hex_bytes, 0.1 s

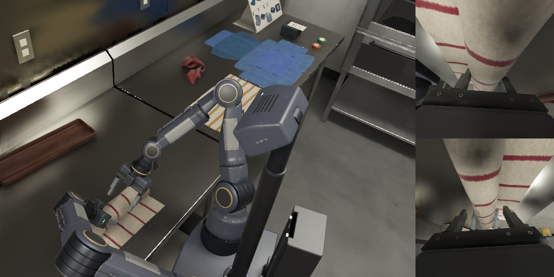R -173 1085 841, -44 81 -40, 82 18 -55, 83. L -215 1121 789, 34 82 46, -83 4 55, 59. Base. Camera 1160, 8 67 74, 99 -12 0

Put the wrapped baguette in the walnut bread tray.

7FD7DB7F77457FF88E3E280180580674E80289C7E1800800800
